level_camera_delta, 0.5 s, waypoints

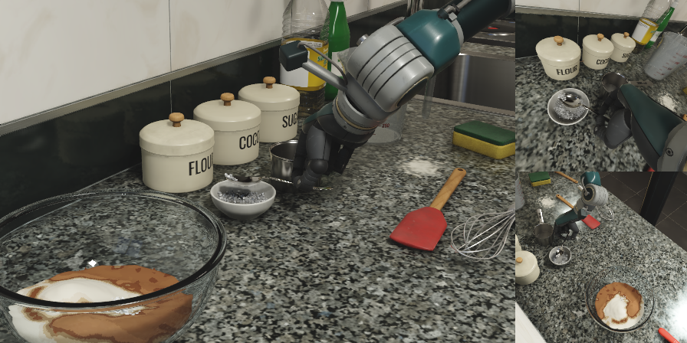R 59 357 807, -34 94 -8, -6 6 100, 0, tips 18 37 106, 19 53 108, 6 45 64, -10 43 57, -22 41 51. Camera 391, 1 38 92, 100 -2 0

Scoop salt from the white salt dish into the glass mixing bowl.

R495497499509495515501t500504498i501496497m500500500r500500500l500500500
